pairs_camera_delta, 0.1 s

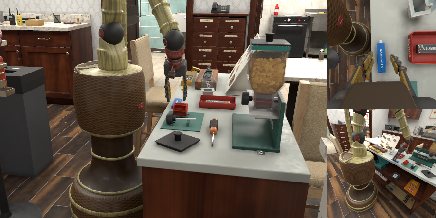R 59 -58 1494, 6 77 63, 98 6 -16, 56. Base. Camera 1241, 0 -94 -33

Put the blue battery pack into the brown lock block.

position x=+0 y=+12 z=+10 rotation rx=-0.2 ry=+0.2 rz=-0.1 | base forward=+0 left=+0 turn_left=+0.0
